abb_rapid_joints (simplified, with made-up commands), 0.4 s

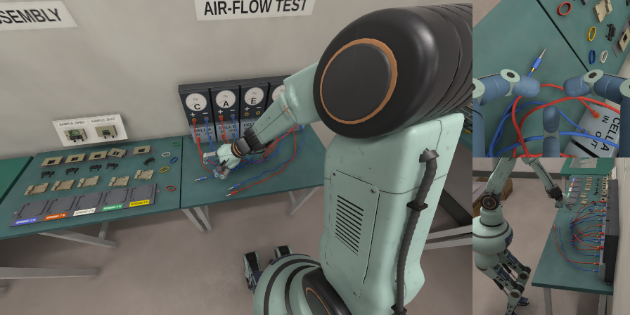R joints -10 18 124 77 38 -76, 408 233 148, 16 65 -74, 91 19 36, 27, tips 0 -21 133, 19 11 133, -19 11 133. Torso joints 254. Base. Head -10 54. Camera 45 197 693, 58 -10 -81, -17 -98 0
MoveAbsJ [-10.1,17.8,123.7,76.5,37.9,-76.0], v10, fine, tool0;
g_MoveTo 27.3;
Set_thumb [0.0,-21.1,132.8];
Set_index [18.9,11.1,132.8];
Set_middle [-19.0,10.9,132.5];
Set_torso [254.0];
Set_base [0.0,0.0,0.0];
Set_head [-10.0,54.0];

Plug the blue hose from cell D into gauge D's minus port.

MoveAbsJ [-15.0,31.1,113.3,71.7,36.8,-77.4], v300, fine, tool0;
g_MoveTo 27.4;
Set_thumb [0.0,-21.9,132.0];
Set_index [19.0,11.2,132.7];
Set_middle [-19.1,10.9,132.4];
Set_base [0.1,0.0,0.0];
Set_head [-10.1,53.9];
